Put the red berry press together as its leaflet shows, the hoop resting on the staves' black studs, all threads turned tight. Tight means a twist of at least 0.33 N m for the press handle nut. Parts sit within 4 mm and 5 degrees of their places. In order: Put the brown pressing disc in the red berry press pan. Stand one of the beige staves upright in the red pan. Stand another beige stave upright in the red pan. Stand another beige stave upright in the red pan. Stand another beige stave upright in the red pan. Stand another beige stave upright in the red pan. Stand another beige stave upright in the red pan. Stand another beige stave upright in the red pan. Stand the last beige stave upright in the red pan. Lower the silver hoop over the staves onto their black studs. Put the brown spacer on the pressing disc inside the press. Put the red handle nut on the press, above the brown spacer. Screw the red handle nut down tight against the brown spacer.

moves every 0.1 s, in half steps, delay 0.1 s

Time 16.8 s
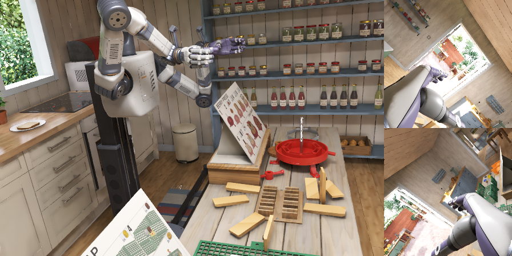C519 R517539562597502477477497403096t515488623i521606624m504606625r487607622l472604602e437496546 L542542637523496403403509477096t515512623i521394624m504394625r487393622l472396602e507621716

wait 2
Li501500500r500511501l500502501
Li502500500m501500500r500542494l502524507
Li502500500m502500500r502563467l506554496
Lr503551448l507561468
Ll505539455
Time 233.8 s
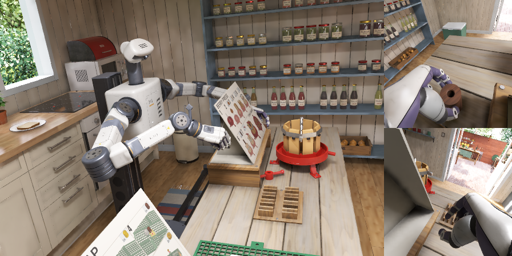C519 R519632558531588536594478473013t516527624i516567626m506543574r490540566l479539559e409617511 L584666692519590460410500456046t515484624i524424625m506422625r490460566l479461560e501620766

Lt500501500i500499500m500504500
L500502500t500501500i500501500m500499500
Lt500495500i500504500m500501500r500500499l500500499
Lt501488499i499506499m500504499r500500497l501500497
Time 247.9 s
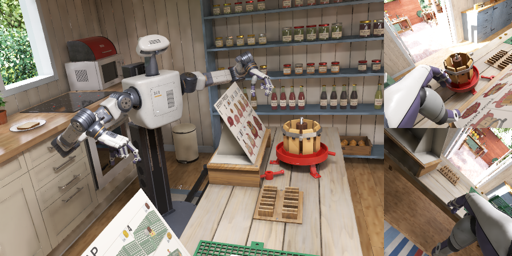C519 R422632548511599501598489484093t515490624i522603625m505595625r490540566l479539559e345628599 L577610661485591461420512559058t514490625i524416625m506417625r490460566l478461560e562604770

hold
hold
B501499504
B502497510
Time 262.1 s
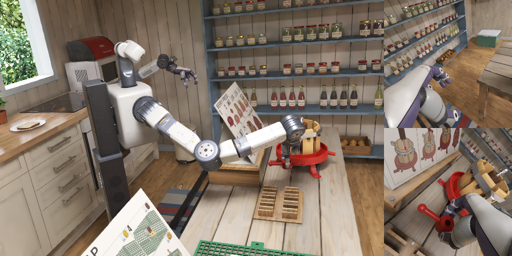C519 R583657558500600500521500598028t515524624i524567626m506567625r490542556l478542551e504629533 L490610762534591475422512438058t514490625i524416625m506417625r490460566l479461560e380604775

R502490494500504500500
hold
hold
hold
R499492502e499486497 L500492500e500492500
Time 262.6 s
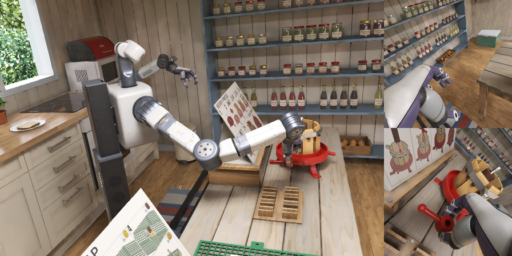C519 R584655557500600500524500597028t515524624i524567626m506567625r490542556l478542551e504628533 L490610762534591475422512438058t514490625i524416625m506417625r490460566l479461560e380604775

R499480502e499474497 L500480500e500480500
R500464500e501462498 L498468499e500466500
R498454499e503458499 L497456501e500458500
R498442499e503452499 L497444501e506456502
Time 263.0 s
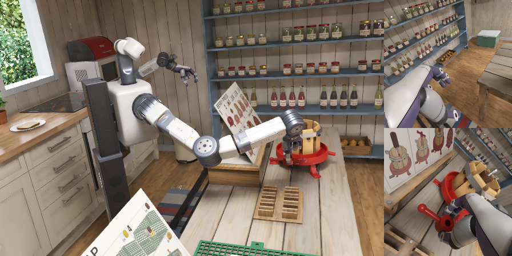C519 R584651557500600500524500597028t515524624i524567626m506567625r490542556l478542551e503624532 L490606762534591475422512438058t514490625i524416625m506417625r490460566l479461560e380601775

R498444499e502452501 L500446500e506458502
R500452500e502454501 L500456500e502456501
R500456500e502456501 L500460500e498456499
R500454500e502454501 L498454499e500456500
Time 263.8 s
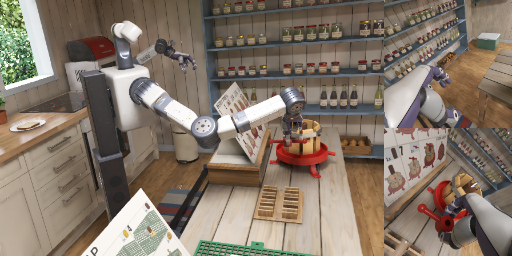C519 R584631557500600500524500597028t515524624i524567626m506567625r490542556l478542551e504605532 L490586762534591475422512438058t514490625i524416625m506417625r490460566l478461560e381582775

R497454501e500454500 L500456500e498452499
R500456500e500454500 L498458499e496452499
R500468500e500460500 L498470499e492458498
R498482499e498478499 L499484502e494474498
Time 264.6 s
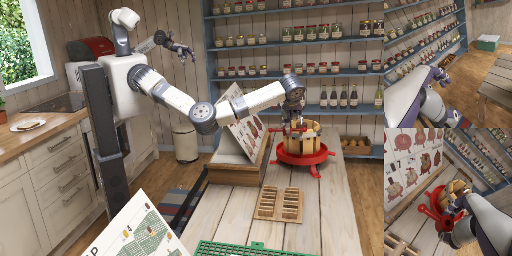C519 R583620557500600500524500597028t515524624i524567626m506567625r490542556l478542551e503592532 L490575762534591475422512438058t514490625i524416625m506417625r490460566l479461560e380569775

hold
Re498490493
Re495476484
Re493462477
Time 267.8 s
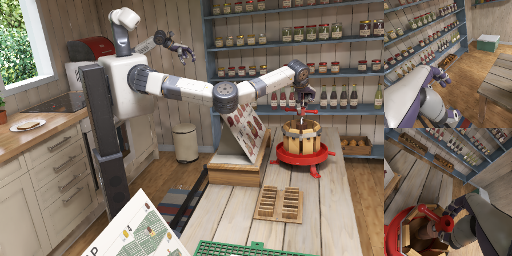C519 R612618605499600500556501583028t515524624i524567626m506567625r490542556l478542551e525583558 L490575762534591475422512438058t514490625i524416625m506417625r490460566l478461560e380569775

R498498499
hold
hold
R502502501503500499500
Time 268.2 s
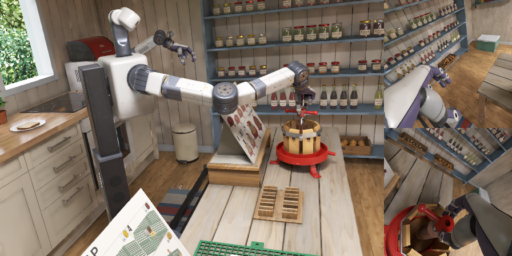C519 R612619605499600500556500583028t515524624i524567626m506567625r490542556l478542551e525583558 L490575762534591475422512438058t514490625i524416625m506417625r490460566l479461560e380569775

R503506499504500499500
R503508499
R500506500
R499508502
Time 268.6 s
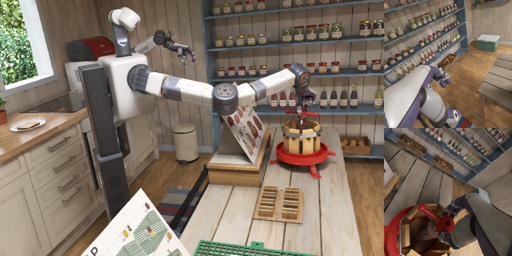C519 R612621605500600502556499583028t515524624i524567626m506567625r490542556l478542551e525584558 L490575762534591475422512438058t514490625i524416625m506417625r490460566l479461560e380569775

R498508499
R498508499
R500508500
R500508500
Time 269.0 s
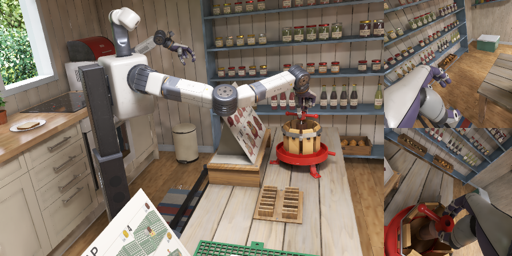C519 R612623605500600502556499583028t515524624i524567626m506567625r490542556l478542551e524585558 L490575762534591475422512438058t514490625i524416625m506417625r490460566l479461560e380569775

R500508500
R500508500
R500508500
R498508499
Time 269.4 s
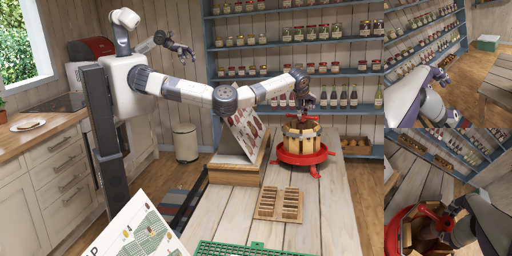C519 R612625605500600502556499583028t515524624i524567626m506567625r490542556l478542551e524586558 L490575762534591475422512438058t514490625i524416625m506417625r490460566l479461560e380569775

R498508499
hold
R500498500
hold
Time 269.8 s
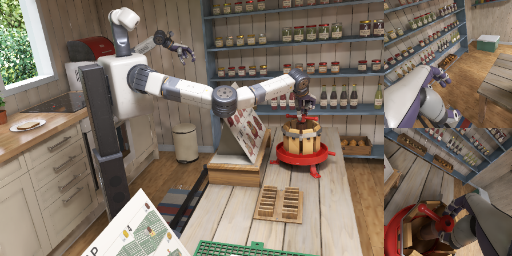C519 R612626605500600502556498583028t515524624i524567626m506567625r490542556l478542551e524586558 L490575762534591475422512438058t514490625i524416625m506417625r490460566l479461560e380569775

hold
hold
hold
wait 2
Re500488494
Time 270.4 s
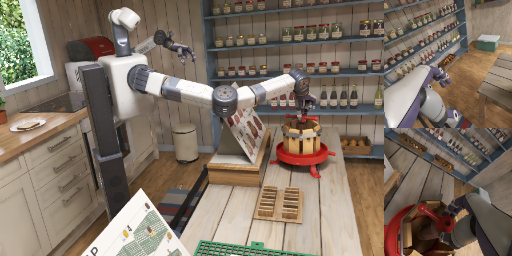C519 R612625605500600502556499583028t515524624i524567626m506567625r490542556l478542551e524586559 L490575762534591475422512438058t514490625i524416625m506417625r490460566l479461560e380569775

Rm500491497r500501500e499480489
Re500474487
Re499476489
Re502476492
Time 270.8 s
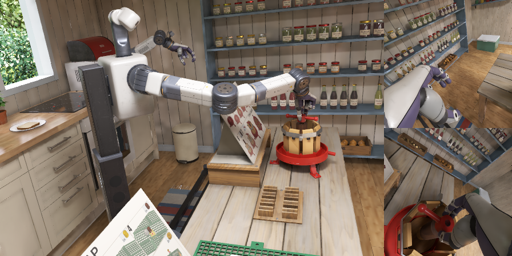C519 R612625605500600502556499583028t515524624i524567626m506567625r490543556l478542551e524583557 L490575762534591475422512438058t514490625i524416625m506417625r490460566l479461560e380569775

hold
hold
hold
R498500499501520498500e492496479
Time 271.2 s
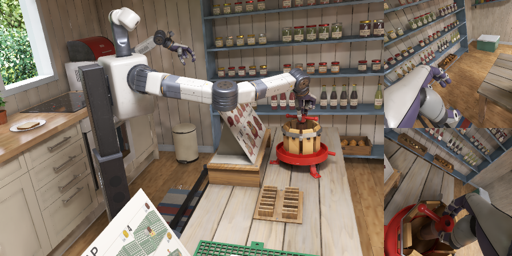C519 R612625605500600502556499583028t515524624i524567626m506567625r490543556l478542551e525580556 L490575762534591475422512438058t514490625i524416625m506417625r490460566l479461560e380569775

R498502499501544498500
R498502499500562500500
R501502498500574500500
R501502498500582500500
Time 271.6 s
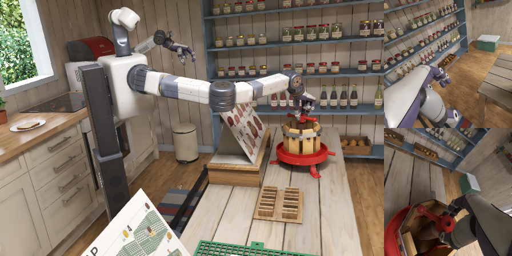C519 R612626605501600502580498560028t514524624i524567626m506567626r490543556l478542551e522579550 L490575762534591475422512438058t514490625i524416625m506417625r490460566l479461560e380569775

R501502498500586500500
R501502498500588500500
R501502498500588500500
R501502498500588500500
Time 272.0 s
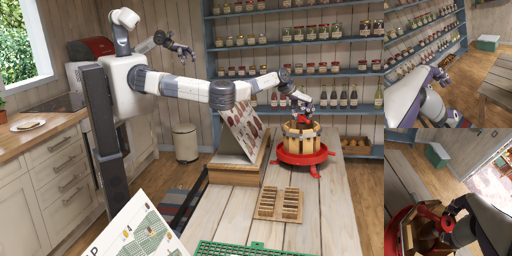C519 R612626605502600501600498504028t514524624i524567626m506567626r490543556l478542551e522577550 L490575762534591475422512438058t514490625i524416625m506417625r490460566l479461560e380569775

R501502498500588500500
R501502498500588500500
R501502498500586500500
R501502498500574500500t504520495i498489497
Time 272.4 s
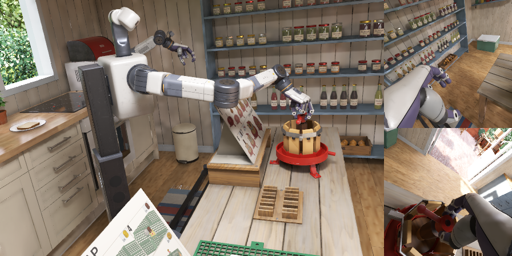C519 R612626605503600500583498444028t514524624i524567626m506567626r490543556l478542551e527579561 L490575762534591475422512438058t514490625i524416625m506417625r490460566l479461560e380569775

R501504498500556500500t503517495i498491497m500492497
R501504498499532502500t501508499i499496499m500497499
Rt499500500i500501500m500501500
Rt500498500i500503500m500503500
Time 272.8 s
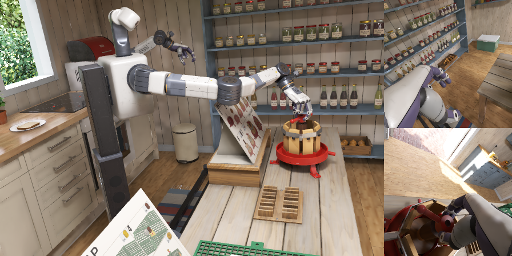C519 R612626605502600500559498419030t515522624i524567625m507567625r490543556l478542551e530580573 L490575762534591475422512438058t514490625i524416625m506417625r490460566l479461560e380569775

Rt500496500i500505500m500505500
Rt500494500i500508500m500508500r500498503l501498502
Rt501495500i500506500r500497504l501497503
Rt501499500m500503500r500498507l501498505
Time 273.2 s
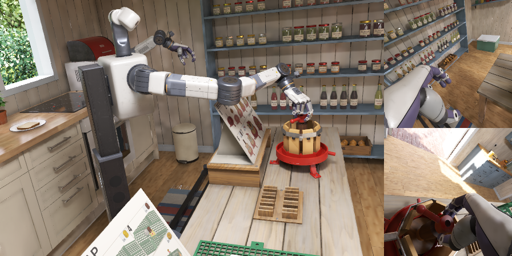C519 R612626604502600499559498419042t514517625i524574625m507574626r490542558l478540552e530580573 L490575762534591475422512438058t514490625i524416625m506417625r490460566l479461560e380569775

R499498502t501502500
R500490500t500502500r500500504l500500503
R500478500
R500472500r500500502l500500502
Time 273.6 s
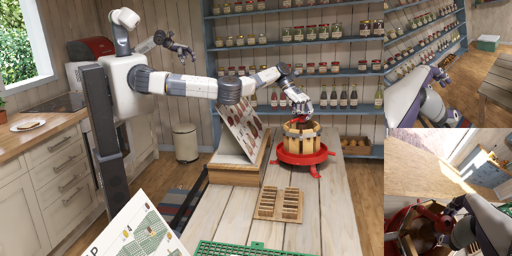C519 R612625604502600499559498419043t515518625i524576625m507575626r490540564l479539557e530580573 L490575762534591475422512438058t514490625i524416625m506417625r490460566l479461560e380569775

R499472502r500500502
R500480500l500500502
hold
hold
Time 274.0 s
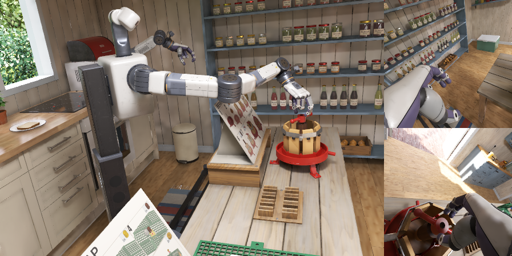C519 R612620604502600499559498419043t515518625i524576625m507575626r490540566l478539559e531578573 L490575762534591475422512438058t514490625i524416625m506417625r490460566l479461560e380569775

hold
Rt502501500i500502500
Rt524513499i501512500m500509502r500499504l501500501
Rt546534488i502542492m500534501r499504528l500500512
Rt550554472i502557479m499556492r494541552l494515536
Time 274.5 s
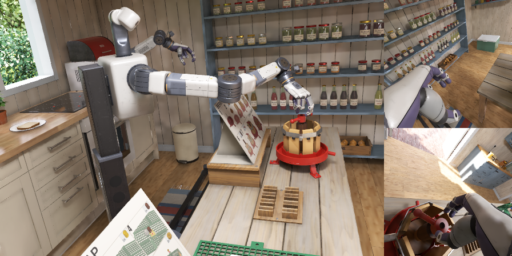C519 R612620604502600499559498419043t529524625i524583626m507581627r491539569l479539560e531577573 L490575762534591475422512438058t514490625i524416625m506417625r490460566l479461560e380569775

Rt527564458i502550473m498559481r490593534l484556540
Rt493557459i501526480m498543477r490597503l479576517
Rt484534475i500510490r499564479l484564492
Rt490513490i499502498m499507493r502517489l495531485
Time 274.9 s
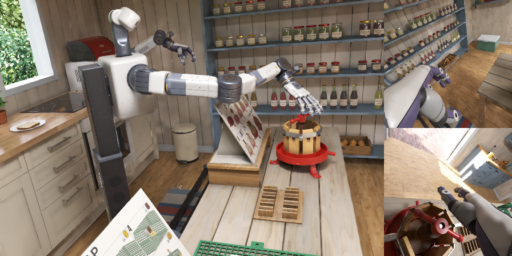C519 R612620604502600499559498419033t564596580i527640600m505648608r480633609l461601601e531578573 L490575762534591475422512438058t514490625i524416625m506417625r490460566l479461560e380569775

Rt498498502i494483515m499486510l500507495
Rt497482511i490453529m499441521r502469517l502488508
Rt486467513i492421525m501404495r505420508l509450513
Rt474457505i497424510m502414460r507406469l517426487
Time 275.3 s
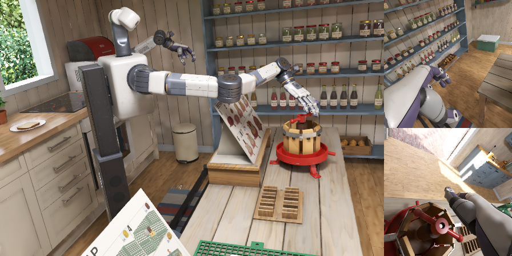C519 R612620604502600499559498419005t555592585i518612621m504612625r483622614l460610596e531578573 L490575762534591475422512438058t514490625i524416625m506417625r490460566l479461560e380569775

Rt471461495i501453499m502453454r506435451l515439462
Rt478473493i501484497m501488473l514472461
Rt489487496i500497499m501498493l504497479
Rt493495497i500497499m500500495r500500494l501500493
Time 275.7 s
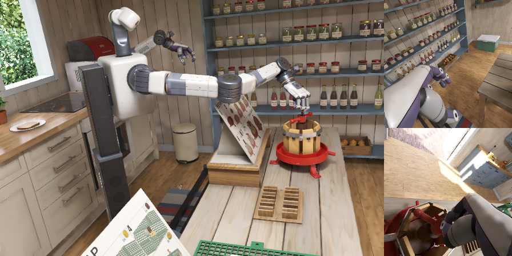C519 R612620604502600499559498419000t526547584i517551626m506544579r490540572l478539565e531578573 L490575762534591475422512438058t514490625i524416625m506417625r490460566l478461560e380569775

R499500504499498497500t497499498m500500496r500501495l500500496
R498500514494494494500t499499498
R495500523488490492500t499500498
R492500533483484488500
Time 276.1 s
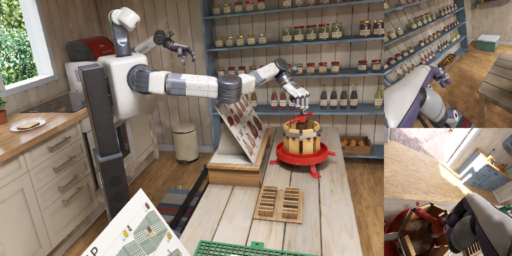C519 R612620606505600496561494421000t522544581i517547624m506544575r490540566l478539560e531578573 L490575762534591475422512438058t514490625i524416625m506417625r490460566l479461560e380569775

R489502536480482485500e500498500
R487504540480480483500e501500503
R492506539481480481500
R495514534484482484500
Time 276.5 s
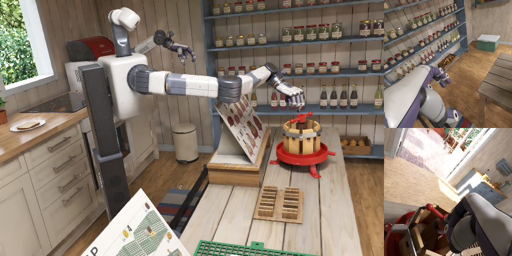C519 R610620613517597484570477432000t521544580i517547624m506544575r490540566l478539560e531578574 L490575762534591475422512438058t514490625i524416625m506417625r490460566l479461560e380569775

R501524523489488488500
R509534511495494494500
R519534500
R535520490
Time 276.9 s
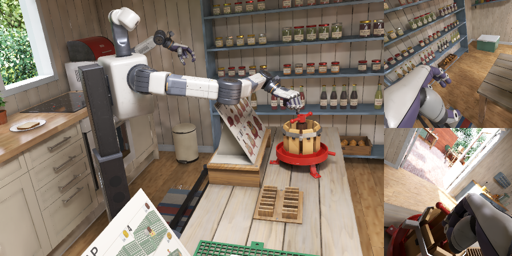C519 R611626617525595479572467439000t521544580i517547624m506544574r490540566l478539560e531581575 L490575762534591475422512438058t514490625i524416625m506417625r490460566l479461560e380569775

R545506477500498500500
R549498457500492500500
R540500435500486500500
R517500413501484498500e482490419
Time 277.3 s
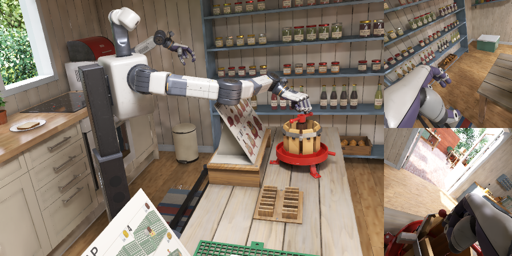C519 R620627611525595480575468442000t521544580i518545624m506544574r490540566l478539560e531582577 L490575762534591475422512438058t514490625i524416625m506417625r490460566l479461560e380569775

R486500405501482498500
R451500417500482500500i499503501
R422508442500484500500
R409508482500484500500t499499501
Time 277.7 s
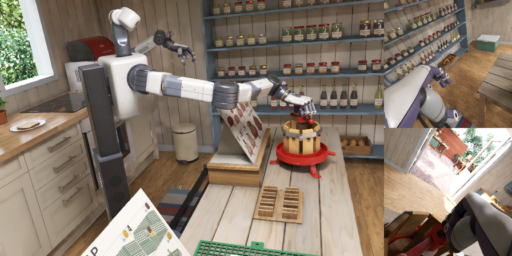C519 R616627595528594483581467452000t521545580i517548625m506544574r490540566l478539560e525580558 L490575762534591475422512438058t514490625i524416625m506417625r490460566l478461560e380569775

R414502521500484500500
R431500558499482502500e492494485
R459500582499482502500e513496519
R496500591499482502500i500498499
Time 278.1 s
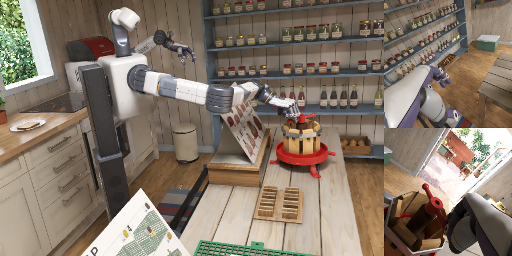C519 R600628601530594487586467462000t521544581i517551625m506544574r490540566l478539560e519579546 L490575762534591475422512438058t514490625i524416625m506417625r490460566l479461560e380569775

R533502582500484500500i501497499
R567502559500484500500i500497499
R586502527500484500500i500498499
R590500489500484500500i500498499
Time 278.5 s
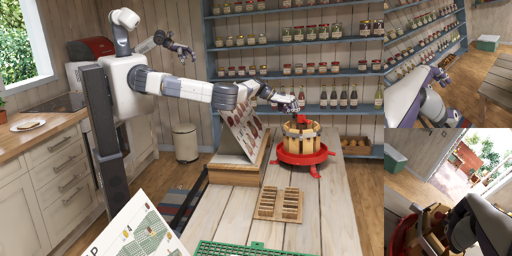C519 R608628616531594490590467473000t521544581i517546624m506544574r490540566l478539560e525581556 L490575762534591475422512438058t514490625i524416625m506417625r490460566l479461560e380569775

R575500455503484499500i500501501
R552500422503482499500e484486459
R518502405501482498500i499504502
R481500402501484498500
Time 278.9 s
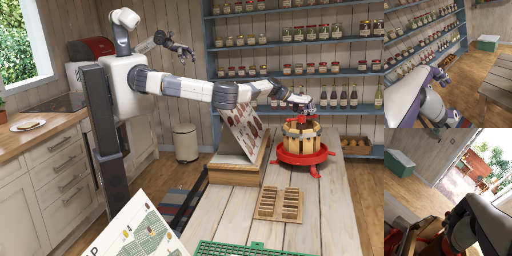C519 R622627607532594495593467484000t521545580i518546624m506544574r490540566l478539560e525580556 L490575762534591475422512438058t514490625i524416625m506417625r490460566l479461560e380569775

R446508414500484500500
R421508446500484500500
R412504487500484500500
R415500530500484500500
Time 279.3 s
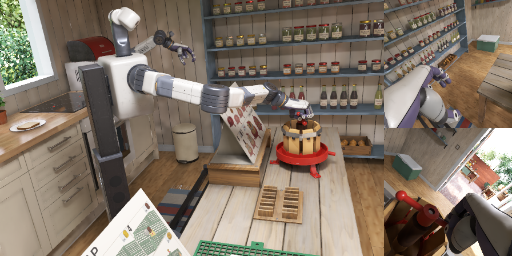C519 R611628593533594498594467495000t521544581i517549625m506544574r490540566l478539560e514577538 L490575762534591475422512438058t514490625i524416625m506417625r490460566l479461560e380569775

R434500563499482502500
R467500584499482502500e519502521
R504502587500484500500
R542502578500484500500i500497499
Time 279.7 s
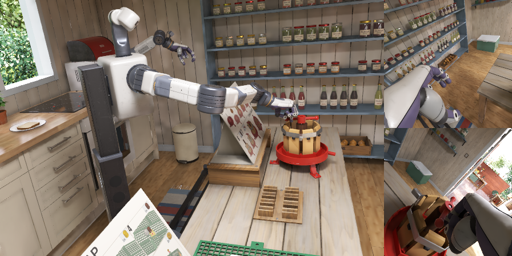C519 R599628606533594502594467507000t521544581i517549625m506544574r490540566l478539560e511576535 L489575762534591475422512438058t514490625i524416625m506417625r490460566l479461560e380569775

R570502556500484500500i500497499
R590500522500482500500i500499500
R587500484500482500500
R574502446500484500500i499503501
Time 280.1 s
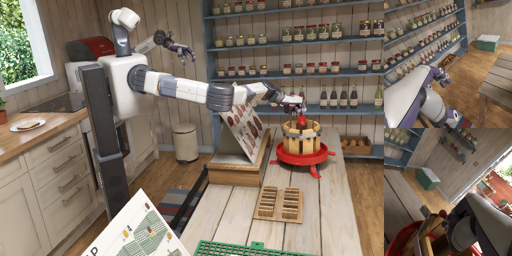C519 R614629615532595506593467518000t521544581i518545623m506544574r490540566l478539560e520578546 L490575762534591475422512438058t514490625i524416625m506417625r490460566l479461560e380569775

R549500419501488498500e491480482
R512502403501494498500
R475508402500498500500i499503501
R440508424
